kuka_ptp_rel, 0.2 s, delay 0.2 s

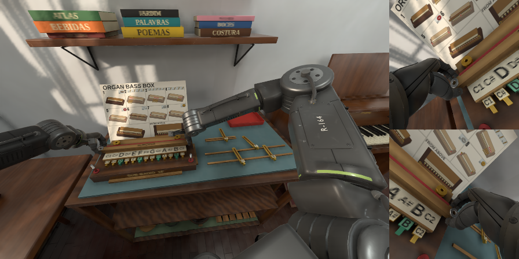R joints 116 42 -128 115 59 -65 99, 535 -184 90, -1 0 -100, 96 -27 -1, 22, tips 13 23 104, 20 57 105, 5 57 105, -9 35 47, -18 35 43. L joints 105 40 -118 86 79 -41 40, 638 182 90, 0 0 -100, -96 27 0, 22, tips 13 -24 104, 20 -58 105, 5 -58 105, -9 -35 47, -18 -35 43. Torso joints 619. Base. Head -24 40. Camera 132 -34 519, 70 -31 -64, -41 -91 0

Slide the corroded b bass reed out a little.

R: GRIP(30.0)
R: SET_middle({middle_x 0.0, middle_y 1.6, middle_z 0.0})
R: SET_ring({ring_x 0.2, ring_y -1.1, ring_z 3.3})
R: SET_little({little_x -0.3, little_y -2.0, little_z 1.9})
L: GRIP(29.5)
L: SET_thumb({thumb_x -0.1, thumb_y 2.5, thumb_z 0.0})
L: SET_ring({ring_x 0.4, ring_y 0.5, ring_z 2.8})
L: SET_little({little_x -0.4, little_y 0.0, little_z 1.0})
